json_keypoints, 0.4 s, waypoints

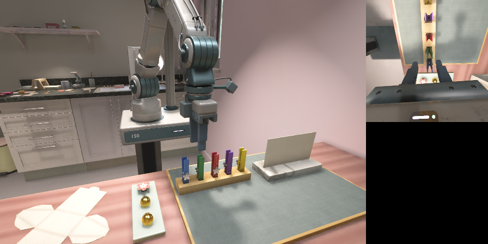R 520 99 153, -1 0 -100, 100 7 -1, 40. Base. Camera 925 -54 363, -91 25 -33, 27 96 -1
{"arm": {"points": [521.0, 99.0, 272.8, 490.4, 96.6, 153.0, 550.2, 100.9, 152.6]}, "base": [0.0, 0.0, 0.000]}

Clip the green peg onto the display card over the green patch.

{"arm": {"points": [524.1, 109.3, 266.7, 493.4, 108.5, 146.9, 553.4, 109.7, 146.5]}, "base": [-0.1, 0.0, 0.000]}
